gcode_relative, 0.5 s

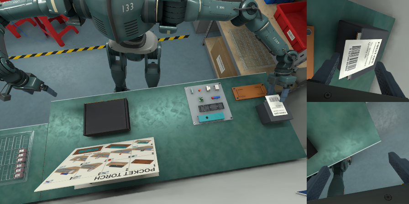R 381 -363 175, 1 0 -100, 1 -100 0, 109. L 234 820 95, 69 17 -70, 68 16 71, 66. Base. Camera 608 215 819, -35 -5 -94, -12 99 -1

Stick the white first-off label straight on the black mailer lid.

T2 G91 G1 X0.1 Y0.1 Z0.1 A0.0 B0.0 C0.0 S24.1
